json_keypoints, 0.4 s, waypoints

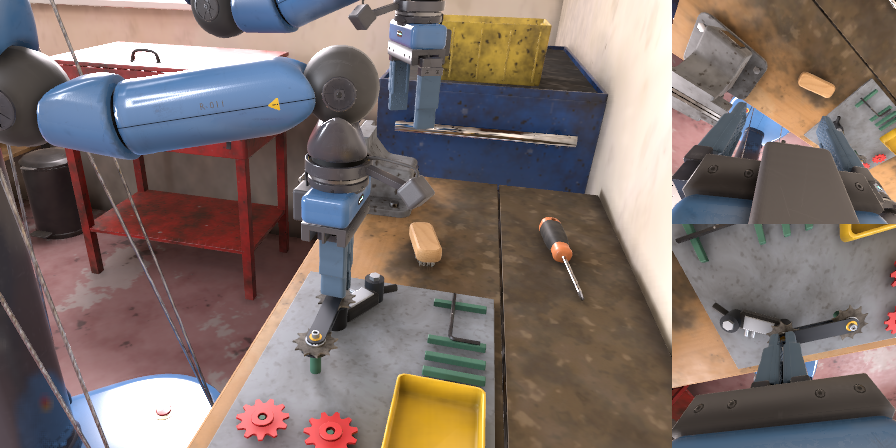R 477 -217 868, 0 0 -100, -27 -96 0, 7. L 575 47 1002, 0 0 -100, 29 -96 0, 94. Base. Camera 491 -739 1202, -3 89 -45, 100 4 2
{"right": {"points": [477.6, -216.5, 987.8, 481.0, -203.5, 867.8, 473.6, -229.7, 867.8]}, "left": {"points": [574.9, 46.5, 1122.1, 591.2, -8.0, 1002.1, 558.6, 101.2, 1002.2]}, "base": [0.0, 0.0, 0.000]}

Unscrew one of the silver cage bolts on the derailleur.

{"right": {"points": [477.4, -216.1, 986.8, 481.8, -195.7, 866.8, 472.2, -236.8, 866.9]}, "left": {"points": [574.7, 46.2, 1122.4, 591.0, -8.3, 1002.4, 558.4, 100.9, 1002.4]}, "base": [0.3, 0.0, 0.000]}
